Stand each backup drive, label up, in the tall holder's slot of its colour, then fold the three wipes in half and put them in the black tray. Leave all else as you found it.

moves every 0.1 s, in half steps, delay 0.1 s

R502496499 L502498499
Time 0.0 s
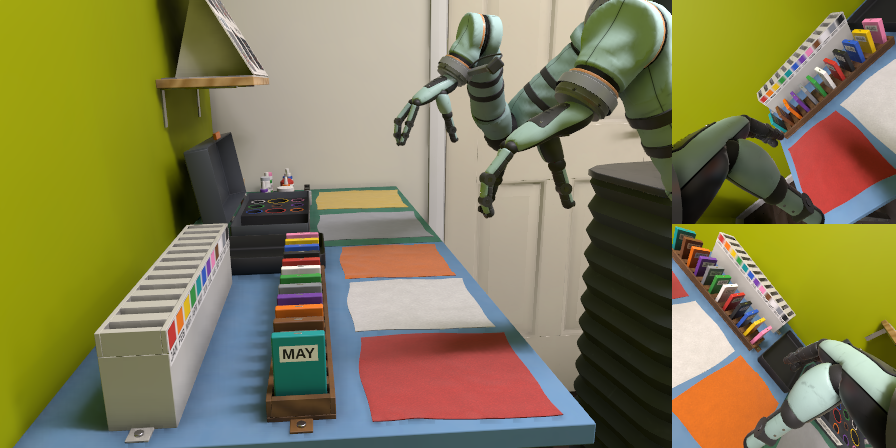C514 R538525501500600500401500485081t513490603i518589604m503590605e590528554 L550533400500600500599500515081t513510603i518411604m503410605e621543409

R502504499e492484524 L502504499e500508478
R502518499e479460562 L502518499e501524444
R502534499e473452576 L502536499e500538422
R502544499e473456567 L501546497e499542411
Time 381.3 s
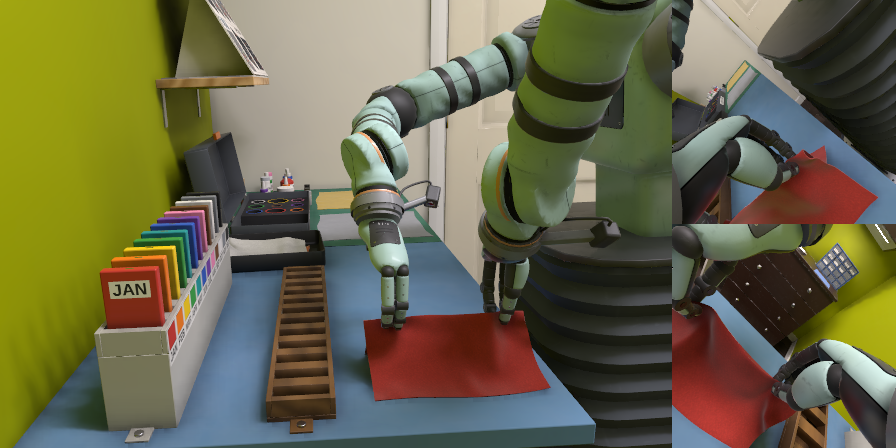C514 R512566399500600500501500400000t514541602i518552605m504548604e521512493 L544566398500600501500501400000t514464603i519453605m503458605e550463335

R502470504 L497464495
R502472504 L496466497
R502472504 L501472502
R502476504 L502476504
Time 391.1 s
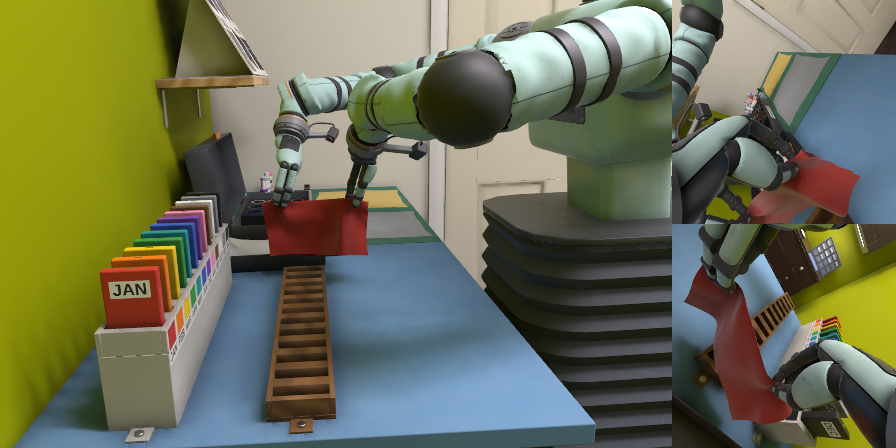C514 R470548488473596499501500400000t514541602i518552605m504548604e525502568 L502549481473596507501508400000t514464603i519453605m503458605e528503383

R456496515500500509500 L457498512503500510500
R459496507500500509500 L459498507503498510500
R461498501501500511500 L461498501503498510500
R460500500500500509500 L462500499503498510500
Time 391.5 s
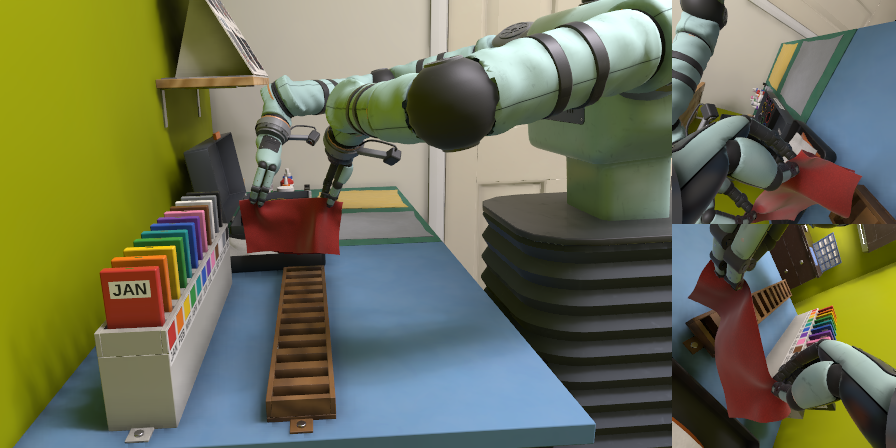C514 R460548492467594499501500400000t514541602i518552605m504548604e524503565 L492549485467594508501509400000t514464603i519453605m503458605e527504388

R462500499500500509500 L462500499503498510500
R464500500500500509500 L464502500502500508500
R469502500501500506500 L469502500503500505500
R473504500500498504500 L473504500503498505500e498500510
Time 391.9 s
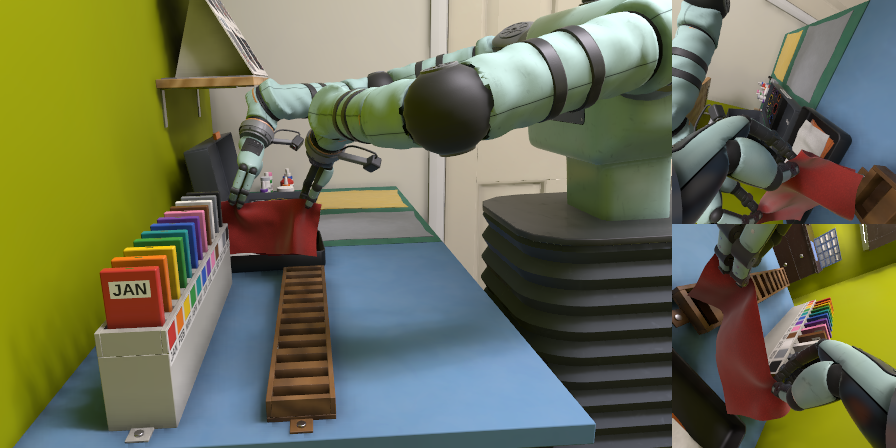C514 R450549492461592499502500400000t514541602i518552605m504548604e522505560 L482550485461592510501511401000t514464603i519453605m503458605e526506391

R477504498500498504500 L479506499
R483510497 L484510499499498503500
R488518499501498502500 L488518499
R491522500 L491522500500496500500
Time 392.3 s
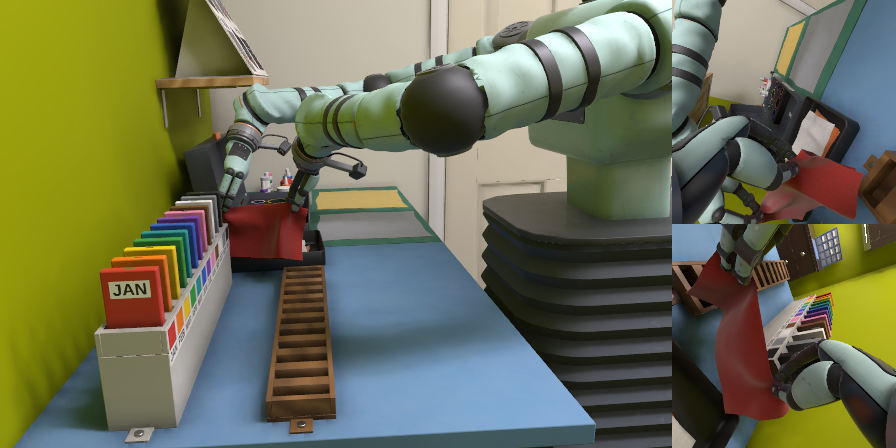C514 R445551492459591499503500400000t514541602i518552605m504548604e521506554 L477551485459591510502512401000t514464603i519453605m503458605e526506393

R495524498 L494524501
R498520501 L499522503
R501516502 L503516505
R501512506 L502514508
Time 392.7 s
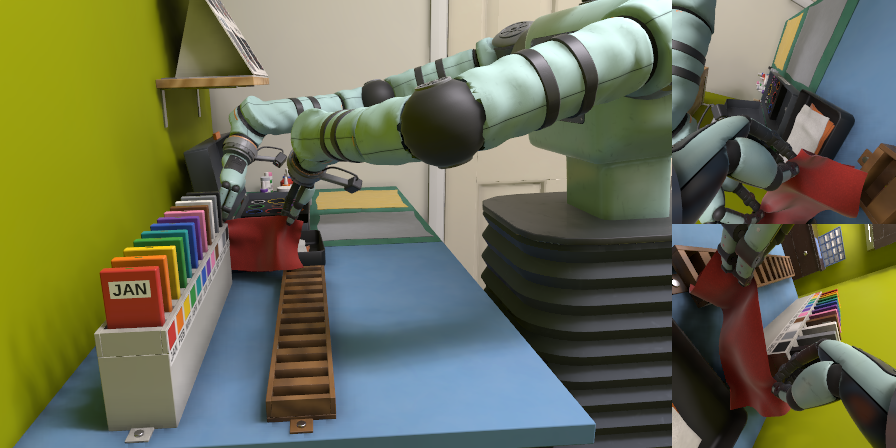C514 R443557492459591498504500400000t514541602i518552605m504548604e521509551 L475557486459591509504512401000t514464603i519453605m503458605e526510395

R502512508 L503512510
R502510508 L503510512
R503508510 L503508514
R502506513500498500500 L503506519
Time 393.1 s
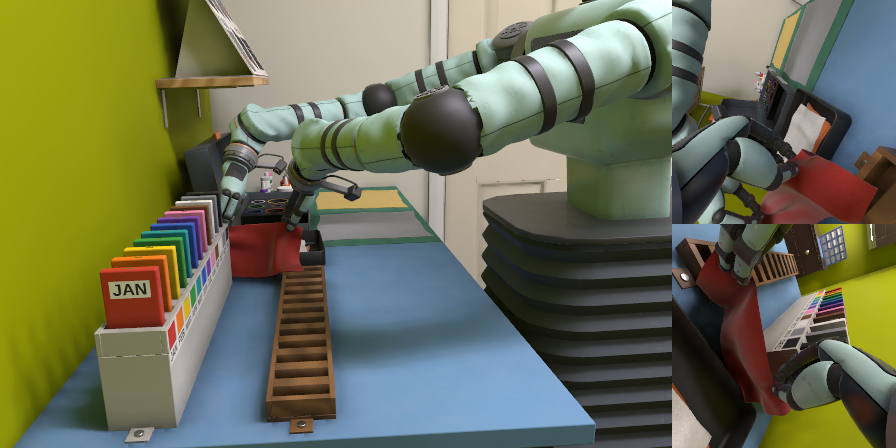C514 R442560493459591498504500400000t514541602i518552605m504548604e521511551 L475561488459591509504512401000t514464603i519453605m503458605e526512397

R502504517 L503504521
R502504517 L504504522
R502504517 L502504523
R503504519 L503504525
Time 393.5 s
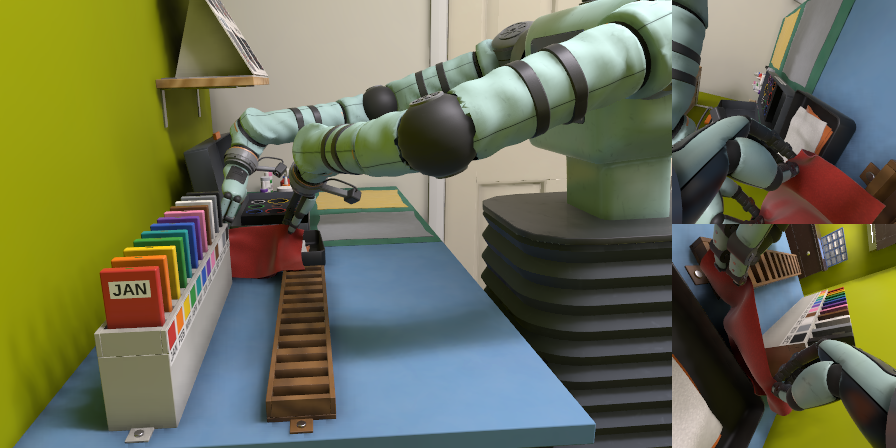C514 R442562497459591498505500400000t514541602i518552605m504548604e522512552 L474563493459591509504512401000t514464603i519453605m503458605e526513402

R503504521 L502504526
R502504521 L502502528
R502502521 L503502530
R502502523 L501502529
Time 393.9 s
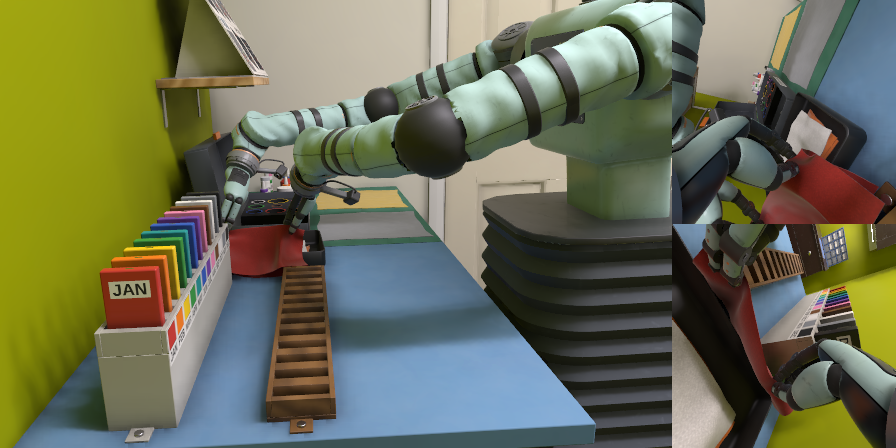C514 R442564501459591498505500400000t514541602i518552605m504548604e523513554 L474564499459591509504512401000t514464603i519453605m503458605e526515408

R502504523 L501502529
R501504524 L503502530
R501502524 L503504530e500498536
R503502525 L501504529
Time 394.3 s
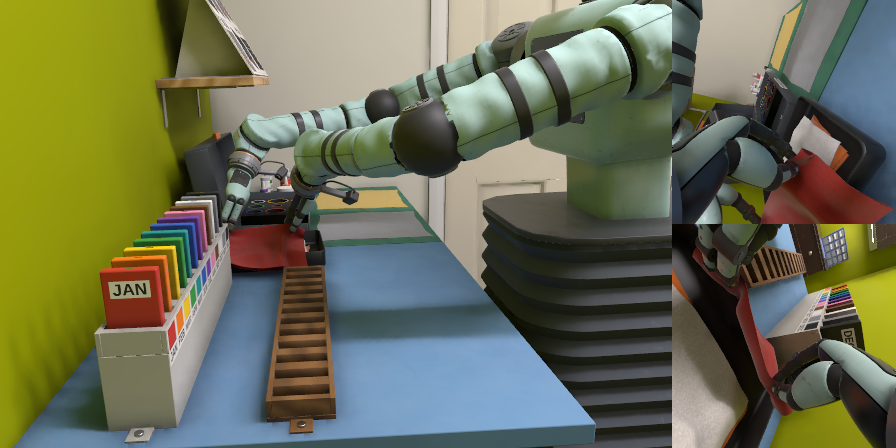C514 R442566507459591498505500400000t514541602i518552605m504548604e524514556 L474566506459591509504512401000t514464603i519453605m503458605e526515415

R503504525 L501502529
R502504523 L502502528
R502504521 L503504525
R501504520 L503504521
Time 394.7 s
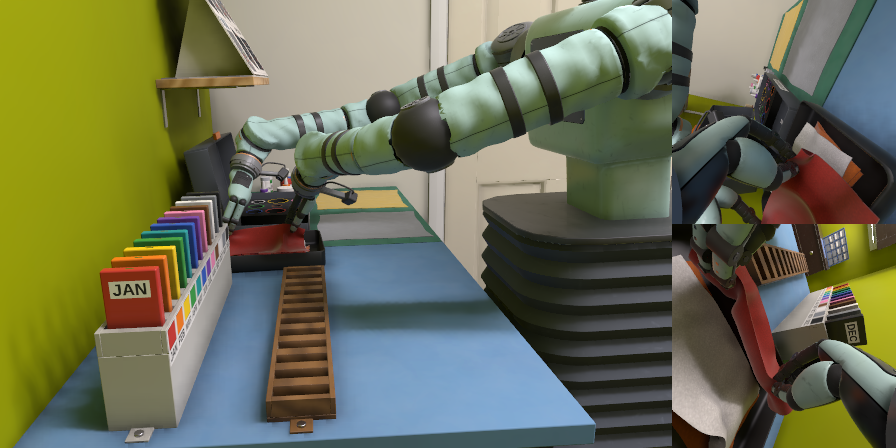C514 R442567513459591498505500400000t514541602i518552605m504548604e525515558 L474568512459591509504512401000t514464603i519453605m503458605e526515423

R502504517 L502504517
R503504514 L502504517
R503504514 L503504516e503494525
R502504513e497496495 L503504514
